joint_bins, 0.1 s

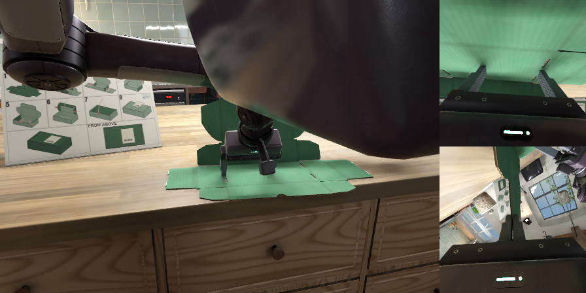R joints 42 67 -73 74 3 65 87, 545 -280 118, 35 94 -6, -83 33 44, 2. L joints 65 13 -94 98 -61 -59 145, 464 -69 18, 58 -14 -80, 24 97 0, 99. Torso joints 813. Base. Camera -106 181 268, 91 -29 -30, -31 -95 -2

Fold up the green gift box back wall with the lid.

131 128 122 128 133 137 113 0 128 128 128 128 128 128 128 229 128 128 128 128
